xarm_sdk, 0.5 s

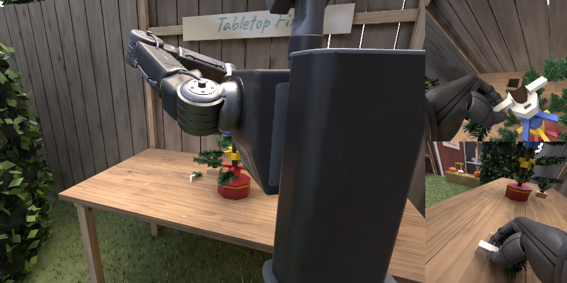R 316 -354 37, -45 26 -85, 51 86 -1, 7, tips 12 27 105, 21 46 106, 6 48 105, -8 34 51, -18 34 46. L 526 42 359, 8 -20 -98, -97 -25 -3, 11, tips 13 -24 105, 20 -47 105, 5 -47 106, -9 -36 47, -18 -35 42. Base. Camera -407 271 541, 94 -17 -29, -18 -98 0
right.set_servo_cartesian([315.7, -354.4, 36.6, -179.6, -31.4, 149.2])
right.set_gripper_position(73)
right.move_thumb(11.8, 27.4, 104.6)
right.move_index(21.3, 45.8, 105.9)
right.move_middle(5.7, 48.0, 105.3)
right.move_ring(-8.5, 34.0, 50.7)
right.move_little(-17.6, 33.9, 45.9)
left.set_servo_cartesian([525.6, 42.2, 359.0, -178.2, -12.5, -76.0])
left.set_gripper_position(112)
left.move_thumb(12.9, -23.7, 104.8)
left.move_index(19.8, -47.0, 105.5)
left.move_middle(5.4, -46.9, 106.4)
left.move_ring(-8.6, -36.1, 46.7)
left.move_little(-18.2, -35.1, 42.5)
base.move(0.0, 0.0, 0.0)

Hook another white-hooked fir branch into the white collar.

right.set_servo_cartesian([338.9, -325.6, 97.9, -178.7, -29.9, 139.5])
right.set_gripper_position(0)
right.move_thumb(14.2, 44.1, 98.8)
right.move_index(18.3, 37.5, 102.8)
right.move_middle(4.6, 41.0, 101.4)
right.move_ring(-8.4, 34.9, 47.9)
right.move_little(-17.8, 33.8, 43.1)
left.set_servo_cartesian([522.9, 53.0, 378.9, -178.3, -13.0, -76.5])
left.set_gripper_position(470)
left.move_thumb(12.8, -7.4, 104.8)
left.move_index(19.8, -67.7, 105.5)
left.move_middle(5.5, -68.1, 105.4)
left.move_ring(-8.6, -33.8, 53.2)
left.move_little(-17.2, -32.9, 47.9)
base.move(0.1, 0.0, 0.0)
